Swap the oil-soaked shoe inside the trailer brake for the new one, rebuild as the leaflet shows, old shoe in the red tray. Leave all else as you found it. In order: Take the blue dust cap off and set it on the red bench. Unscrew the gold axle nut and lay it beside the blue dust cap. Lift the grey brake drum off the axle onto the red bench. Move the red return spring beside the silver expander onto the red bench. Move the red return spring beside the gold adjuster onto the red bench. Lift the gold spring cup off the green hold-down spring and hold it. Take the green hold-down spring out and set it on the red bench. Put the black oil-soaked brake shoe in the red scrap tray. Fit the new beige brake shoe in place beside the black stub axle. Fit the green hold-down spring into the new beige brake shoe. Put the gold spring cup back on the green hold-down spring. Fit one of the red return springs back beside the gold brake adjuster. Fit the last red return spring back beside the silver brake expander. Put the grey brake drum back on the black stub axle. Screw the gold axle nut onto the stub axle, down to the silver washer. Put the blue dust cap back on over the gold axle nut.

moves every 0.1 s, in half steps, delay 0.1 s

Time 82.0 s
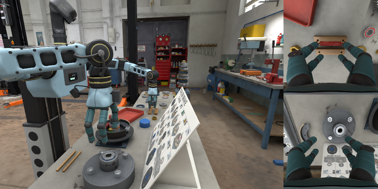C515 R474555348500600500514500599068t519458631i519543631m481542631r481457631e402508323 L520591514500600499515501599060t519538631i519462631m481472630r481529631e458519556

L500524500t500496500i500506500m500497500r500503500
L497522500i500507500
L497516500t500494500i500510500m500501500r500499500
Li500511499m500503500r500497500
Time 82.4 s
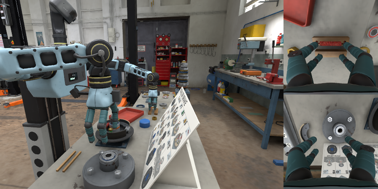C515 R474555348500600500514500599068t519458631i519543631m481542631r481457631e402508323 L521595514499600497516503599061t519538631i519461631m481469630r481531630e458521556

hold
Lt500493500
hold
Lt500494500i500509499m500499500r500501500
hold
Lt500497499i500506499m500496500r500504500
Lt500501500i500501500m500491501r500509501
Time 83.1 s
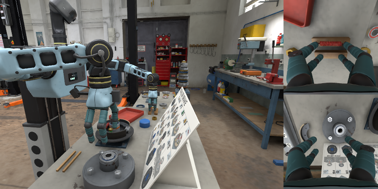C515 R473555348500600500514500599068t519458631i519543631m481542631r481457631e402508323 L521596514500600498516502599060t519538631i519462631m481472630r481529631e459521556

Lt500503500i500497500m500488501r500512501
Lt500504500i500496500m500489500
Lm500493500r500506500
Lt500504501
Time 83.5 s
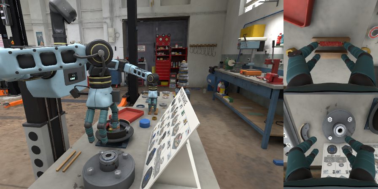C515 R473555348500600500514500599068t519458631i519543631m481542631r481457631e402508323 L521596514500600498516502599063t519539631i519460631m481462631r481539632e459521556

Li500499500
L499496502
L497476497498502499500
L492450491498510499500t500502500i500501500e496480507
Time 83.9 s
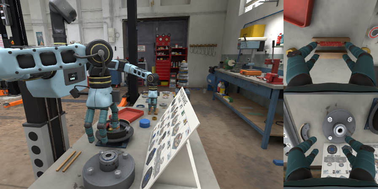C515 R473555348500600500514500599068t519458631i519543631m481542631r481457631e402508323 L520596514499600498516502599068t519543632i519458631m481459631r481542631e459521556

L477422471500528500500t500497500i500506500m500506500r500494500e499466507
L460404451500550500500t500493499i500512499m500512499r500489499e501464506
L443400430500570500500t500497499i500499500m500501500r500500499
L434404417500582500500i500497500m500497500r500503500
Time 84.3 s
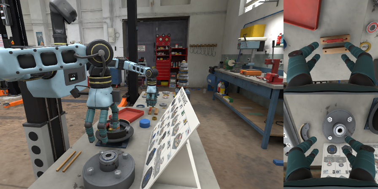C515 R474555348500600500514500599068t519458631i519543631m481542631r481457631e402508323 L517584509500600498531502595058t519539631i519465631m481465631r481536631e458517557

L427412409502592501500
L424418404502596501500i500497500
L422424400502600501500
L419428397500602500500
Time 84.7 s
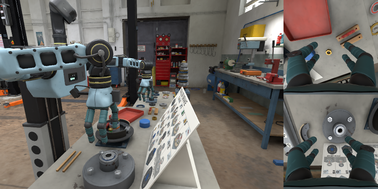C515 R474555348500600500514500599068t519458631i519543631m481542631r481457631e402508323 L507571495499600499572501570064t519540631i519460631m481460631r481540631e459513557

L416432395500604500500e541476456
L416438392500606500500e542476449
L414442390499608502500e546472437
L414448390499610502500
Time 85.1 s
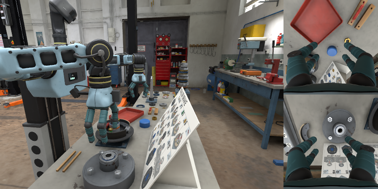C515 R473555348500600500514500599068t519458631i519543631m481542631r481457631e402507323 L494560479500600500598500522064t519540631i519460631m481460631r481540631e464510551

L412452389499612502500
L411456388500614500500
L409462387500614500500
L409470387500614500500
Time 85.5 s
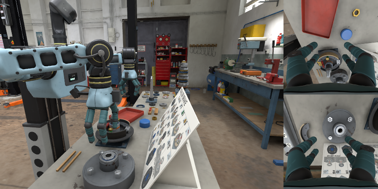C515 R474555348500600500514500599068t519458631i519543631m481542631r481457631e402508323 L481553462499600501593501463064t519540631i519460631m481460631r481540631e471506539

L408480385499614502500e535486381
L408492385497614500500
L408508385497614500500
L411524388497612500500
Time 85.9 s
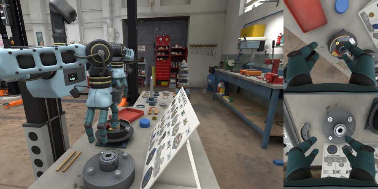C515 R474555348500600500514500599068t519458631i519543631m481542631r481457631e402508323 L468550444500600501555501417064t519540631i519460631m481460631r481540631e478504521

L416550397497604500500
L426574411497592500500
L443600430497572500500
L460614451497552500500e491550441
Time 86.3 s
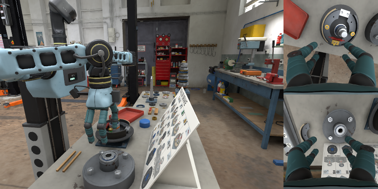C515 R473555348500600500514500599068t519458631i519543631m481542631r481457631e402508323 L455558428501600501503501400064t519540631i519460631m481460631r481540631e479507502

L476604473497530500500e494546469
L486584489e496534483
L493552496
hold
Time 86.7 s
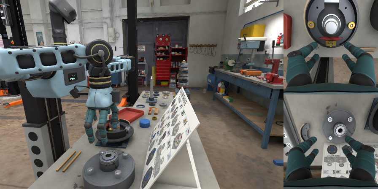C515 R474555348500600500514500599068t519458631i519543631m481542631r481457631e402508323 L452573423500600501486501401064t519540631i519460631m481460631r481540631e478514494

hold
L497504503
hold
hold
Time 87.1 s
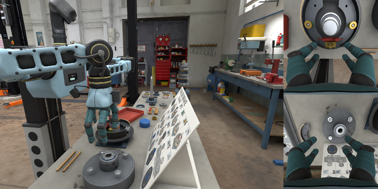C515 R473555348500600500514500599068t519458631i519543631m481542631r481457631e402508323 L451575423500600500486500401064t519540631i519460631m481460631r481540631e478515494

hold
L499498502
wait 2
L499522502
L499542504
L499554504
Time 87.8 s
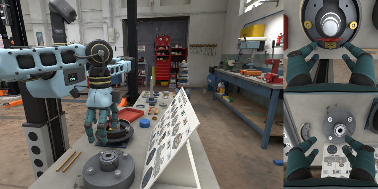C515 R473555348500600500514500599068t519458631i519543631m481542631r481457631e402508323 L451577423500600500486500401064t519540631i519460631m481460631r481540631e478515494

L499548504
L497532503
hold
hold
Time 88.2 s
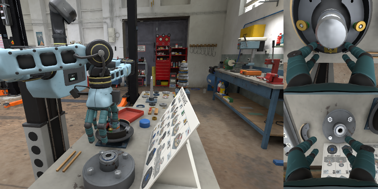C515 R474555348500600500514500599068t519458631i519543631m481542631r481457631e402508323 L451584423500600500486500401064t519540631i519460631m481460631r481540631e477519494

hold
Lt500495500i500505500m500505500r500495500
hold
hold
Li500505500m500504500r500497500
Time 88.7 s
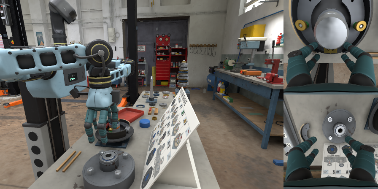C515 R473555348500600500514500599068t519458631i519543631m481542631r481457631e402508323 L451584423500600500486500401061t519538631i519461631m481463631r481537631e477519494

Lt500493500i500510500m500508499r500492499
Li500512499m500509499r500491499
hold
hold
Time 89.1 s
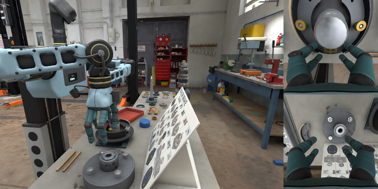C515 R473555348500600500514500599068t519458631i519543631m481542631r481457631e402508323 L451584423501600500486500401060t519538631i519461631m481470631r481530631e477519494

Li500511499m500501500r500499500
Lt500494499i500509499m500498500r500502500
Lt500496500i500507500m500495501r500505501
Lt500497500i500505500m500494501r500506501
hold
L499500502t500494500i500509500m500501500r500499500
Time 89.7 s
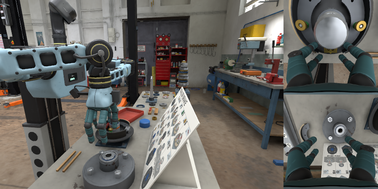C515 R473555348500600500514500599068t519458631i519543631m481542631r481457631e402508323 L451584423501600500486500401061t519538631i519461631m481469631r481531631e477519494

L499492502t500493499i500511499m500505499r500495499
L499484502
L500478503t500493499i500512499
L500476503i500511499m500501500r500499500
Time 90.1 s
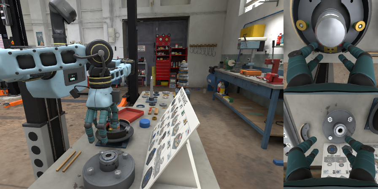C515 R474555348500600500514500599068t519458631i519543631m481542631r481457631e402508323 L451583423500600500486500401060t519538631i519461631m481472630r481529631e477519494

L497482503t500495500i500509499m500498500r500502500
L497488503t500496500i500507499m500496500r500504500
Lt500497500i500505499m500495500r500505500
Lt500496500i500506500
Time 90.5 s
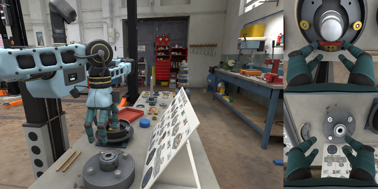C515 R473555348500600500514500599068t519458631i519543631m481542631r481457631e402508323 L451580423500600500486500401061t519538631i519461631m481470630r481530630e477518494

Lt500493500i500510500m500502500r500498500
Li500511500m500504500r500496500
Li500512499r500495500
Lm500503500
Lr500499500
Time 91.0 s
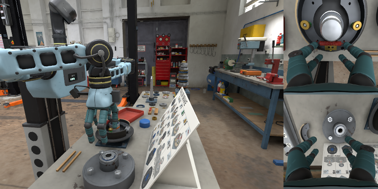C515 R473555348500600500514500599068t519458631i519543631m481542631r481457631e402508323 L451580423500600500486500401060t519538631i519461631m481471630r481529631e477518494

Li500510499m500499500r500501500
L497500503t500495499i500508499m500497500r500503500
Lt500496499i500506499m500495500r500505500
Lt500497500
Lt500495500i500508499m500499500r500501500
Lt500493500i500511499m500503500r500497500
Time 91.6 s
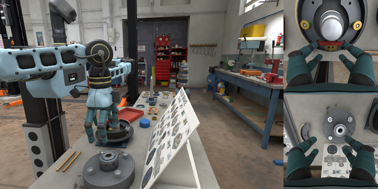C515 R473555348500600500514500599068t519458631i519543631m481542631r481457631e402508323 L451580423500600500486500401061t519538631i519461631m481469630r481532631e477518495

Li500511499m500505499r500496499
L500478503
L500442503m500503500r500497500
L502402507500498500500
